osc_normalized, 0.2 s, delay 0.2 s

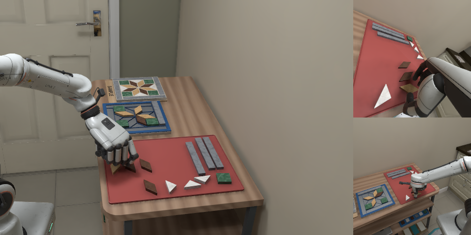R 373 293 25, 0 0 -100, 89 -46 0, 28, tips 23 32 154, 24 101 157, 9 62 105, -14 57 94, -31 55 85. Base. Camera 520 -858 891, 4 86 -50, 100 -1 6

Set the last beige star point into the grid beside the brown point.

[0.000, -0.003, -0.032, 0.000, 0.000, 0.000, 0.70, -0.001, -0.020, 0.001, -0.006, 0.007, 0.002, 0.000, 0.000, 0.000, 0.000, 0.000, 0.000, 0.000, 0.000, 0.000, 0.000, 0.000, 0.000]
